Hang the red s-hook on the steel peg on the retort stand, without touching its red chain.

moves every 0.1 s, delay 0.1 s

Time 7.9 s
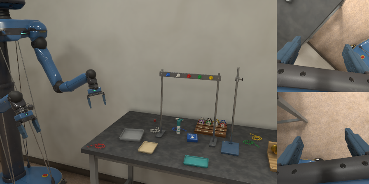C515 R356651583542588479468493406094e271625642 L432642687521597486404517478094e353616726

hold
R500502500 L500502500
R500509500e500509500 L500509500e500509500
R500517500e500518500 L499517500e500518500
R500523500e499522500 L499523500e499522500
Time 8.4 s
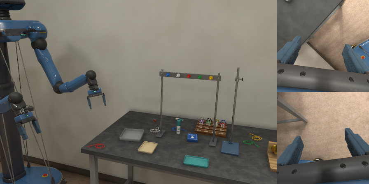C515 R355654583542588479468493406094e271626642 L432645687521597486404517478094e352617726

R500524500e499521501 L500525500e499521501
R500523500e499520501 L500523500e499521500
R499521501e500520500 L500520500e500520500
R499519501e500520500 L500518500e501520500
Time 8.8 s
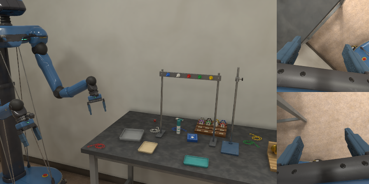C515 R356664583542588479468493406094e271636642 L432656687521597486404517478094e352627726

R500517500e501520500 L500517500e501520500
R500512500e502519498 L500513500e502518499
R500505500
hold
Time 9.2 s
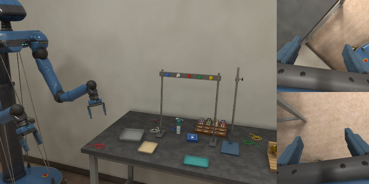C515 R355671583542589479468493406094e271645642 L432663687521597486404517478094e352636726

hold
hold
hold
R511500503500496498460
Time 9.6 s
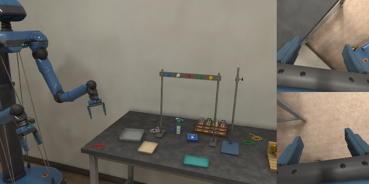C515 R355671583542588479468493406094e271645642 L432662687521597486404517478094e352636726

R524500505501492496460
R532499508501489495460
R538498511501488493500
R543497513502486492460
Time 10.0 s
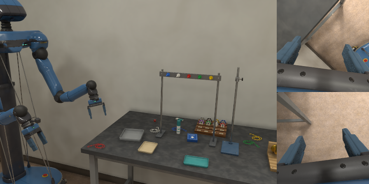C515 R366671586549586486480496402077e275644639 L432662687521597486404517478094e352636726

R546495515502485491466
R547494517502485490500
R548494520502485489500
R548492521502486489500
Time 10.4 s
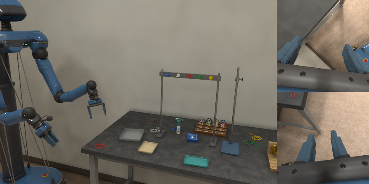C515 R387669593562579501501500400036e284642635 L432662687521597486404517478094e352636726

R548491522502486489500
R549492523502487488500
R548494524502488488500
R544497523502490488500
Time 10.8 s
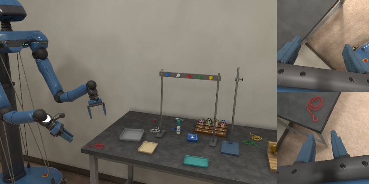C515 R408666603572567517522501402036e294637631 L432662687521597486404517478094e352636726

R540501520503492489500
R532508517502495492500
R523514512501497495500
R514516508500499497500
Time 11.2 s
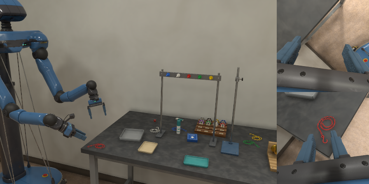C515 R424668611578557527532501405036e305631629 L432662687521597486404517478094e352636726

R507514503
R502508501
hold
hold
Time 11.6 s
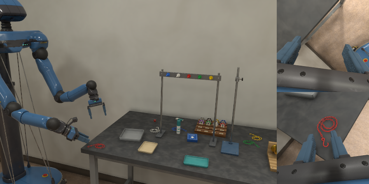C515 R427673613579555527532500405036e308629629 L432662687521597486404517478094e352636726

R500501501
R501503501
R502505500
R502505500
R501505501
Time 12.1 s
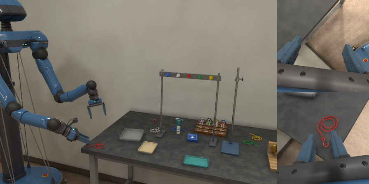C515 R428674613579555527532500405036e309629629 L432662687521597486404517478094e352636726

R501504501
R501505500
R502505500
R502505500
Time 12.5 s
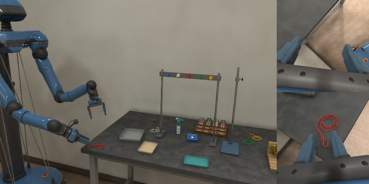C515 R428676613579555527532500405036e310628629 L432662687521597486404517478094e352636726

R501505501
R501505501
R501505500
R501505500
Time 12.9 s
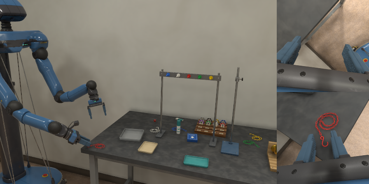C515 R429679613579555527532500405036e311627628 L432662687521597486404517478094e352636726

R500505500
R500504500
R500503500
R500503500
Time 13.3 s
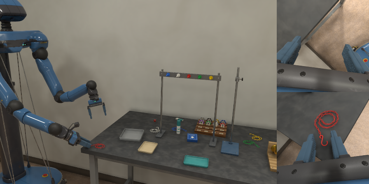C515 R429681613579555527532500405036e312626628 L432662687521597486404517478094e352636726

R500504500
R500500500
hold
hold
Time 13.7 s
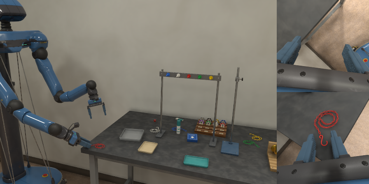C515 R429681613579555527532500405036e313625628 L431662687521597486404517478094e352636726

hold
hold
hold
R500500501500500500477
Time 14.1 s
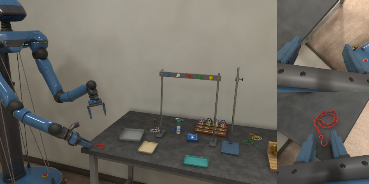C515 R429681613579555527532500405035e313625628 L432662687521597486404517478094e352636726

hold
hold
hold
hold
hold
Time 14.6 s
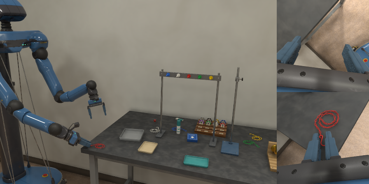C515 R429681614579555527532500405015e312626628 L432662687521597486404517478094e352636726

R500498499
R500490499
R500481500499499500500
R500478500496497499500
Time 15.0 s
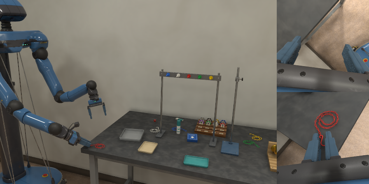C515 R429679613579555527532500405015e312626628 L432662687521597486404517478094e352636726

R500478500492495497500
R501477500488493496500
R501476501486492496500
R501475500485491496500
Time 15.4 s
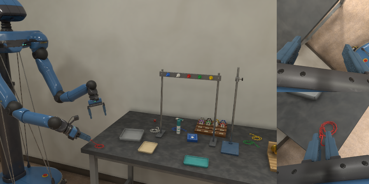C515 R429670613579555526539488409015e310628629 L432662687521597486404517478094e352636726

R501475500484491496500
R502475500484491496500
R502475501484491496500
R502474500484490496500
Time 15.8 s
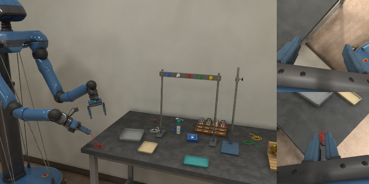C515 R430659613579556523549465420015e309628630 L432662687521597486404517478094e352636726

R502475500485490496500
R503475500485491496500
R503474501484491496500
R502474501484490497500
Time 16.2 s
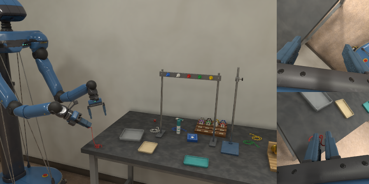C515 R431648613580557521556444439015e311627630 L432662687521597486404517478094e352636726

R502475501484490497500
R503475501484491497500
R503474500484491497500
R503474500485490497500
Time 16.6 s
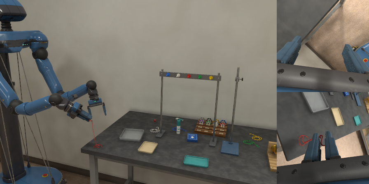C515 R432637614580558519560429463015e314625630 L432662687521597486404517478094e352636726

R503475501485490497500
R504475501484491497500
R504475501484491498500
R503474501484490498500
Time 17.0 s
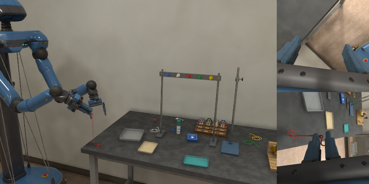C515 R434626614580558516560420490015e317622630 L432662687521597486404517478094e352636726

R503475501484490497500
R503475501484490497500
R503475500484490498500
R502474500484490498500
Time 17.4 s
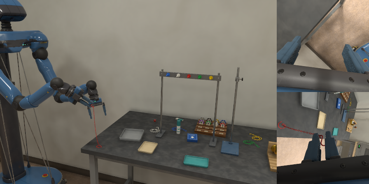C515 R435615614580559514556419519015e322618629 L432662687521597486404517478094e352636726

R502475501485490498500
R502474500485491498500
R502474500484491499500
R502474501484490499500
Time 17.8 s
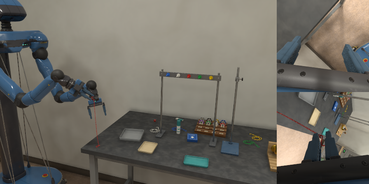C515 R436604614580559512549425546015e326613629 L432662687521597486404517478094e352636726

R502475501484490499500
R501475500484490499500
R501474500484490498500
R501474500484490498500
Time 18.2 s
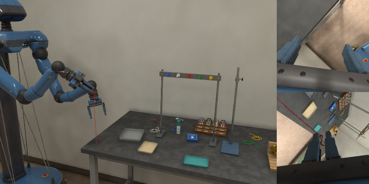C515 R437593614579560509538439569015e331607628 L432662687521597486404517478094e352636726

R500475501485490499500
R500474500485490499500
R500475500484490500500
R500475501484490500500
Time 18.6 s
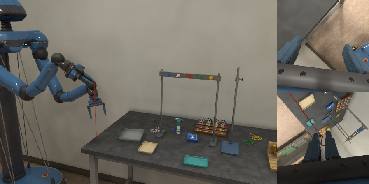C515 R437581615579560507525457587015e335601628 L432662687521597486404517478094e352636726

R499474501484490499500
R498475501485490499500
R498476502485491500500
R498479504487492500500
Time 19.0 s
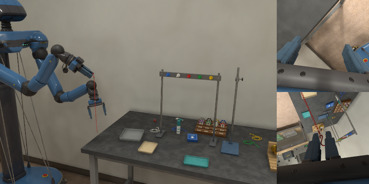C515 R437571615579561505510479597015e339594627 L432662687521597486404517478094e352636726

R498482505489493500500
R497488505491494500500
R497492505493495500500
R498496503
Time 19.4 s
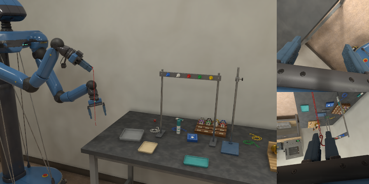C515 R436563617579562503499497600015e341589629 L432662687521597486404517478094e352636726

hold
hold
hold
hold
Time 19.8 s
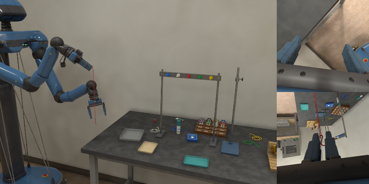C515 R436562617579562503497500600015e341588629 L432662687521597486404517478094e352636726

hold
hold
hold
hold
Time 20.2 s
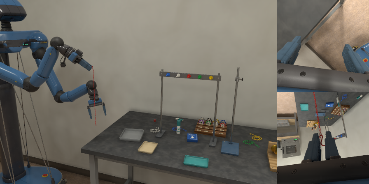C515 R436562617579562503497500600015e341588629 L432662687521597486404517478094e352636726

hold
hold
hold
hold
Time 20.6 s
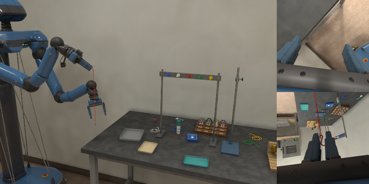C515 R436562617579562503497500600015e341588629 L432662687521597486404517478094e352636726

hold
hold
B502498501
B503496502
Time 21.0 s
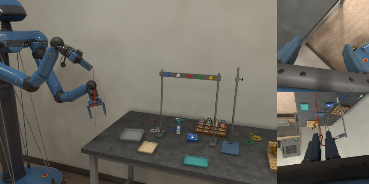C515 R436562617579562503497500600015e341588629 L432662687521597486404517478094e352636726

B504495503
B505494504
B507492505
B508490506
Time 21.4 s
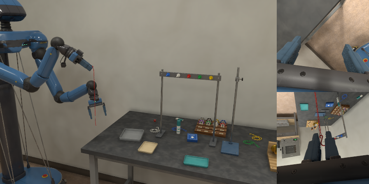C515 R437562616579562503496500600015e342588627 L432662686521597486404517477094e353636724

B509489507
B511488508
B512487508
B513485509
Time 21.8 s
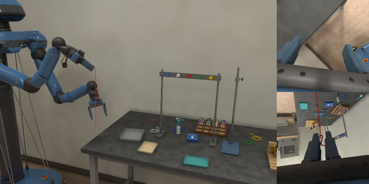C515 R440562614578562505494500600015e345588622 L434662683521597487405517475094e353636720

B514483510
B515482511
B516481512
B517480513
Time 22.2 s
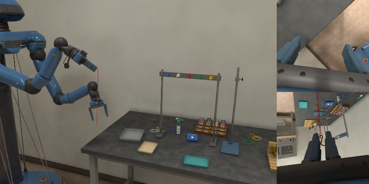C515 R444562610578562507491500600015e349588615 L436662679521597488405517472094e355636713

B518479514
B520477514
B521476515
B522475516
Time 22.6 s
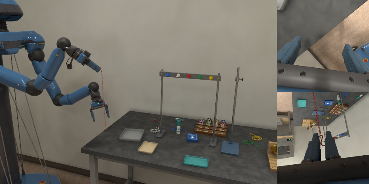C515 R450562605578562510487500599015e355588607 L439662674522597488407517468094e357636704

B523474517
B524472517
B524471518
B525470519
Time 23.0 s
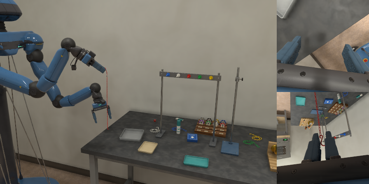C515 R458562599577562514482500598015e363588596 L444662667523597490408517464094e360636694

B527469519
B528468520
B528468521
B529467521
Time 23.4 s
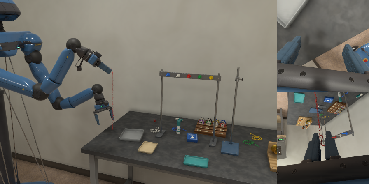C515 R467562593576562519476500597015e373588584 L449662660523597491411517458094e363636682

B530466521
B531465522
B531464523
B532463523
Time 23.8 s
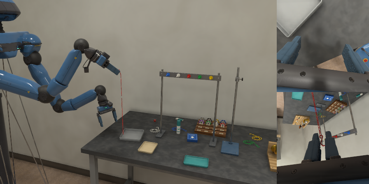C515 R479562587575562524470500595015e385588572 L456662653524597492414517453094e369636668

B533463523
B534462524
B533462525
B534461525
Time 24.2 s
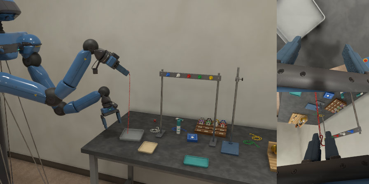C515 R491562581573562529463500593015e399588559 L464662645524597494417517446094e376636654

B535461525
B535460525
B535459525
B536459526
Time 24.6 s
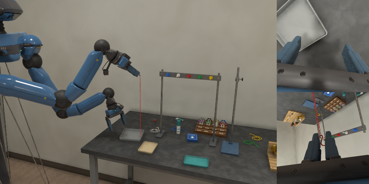C515 R505562576571562535456500590015e414588547 L472662637525597496422517440094e384636640

B536459526
B536459526
B536459526
B537459526
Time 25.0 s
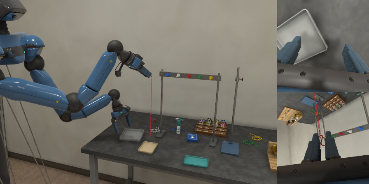C515 R519562571567562540449500586015e431588535 L482662630525597498427517434094e394636626

B537458527
B537458527
B537458526
B536459526
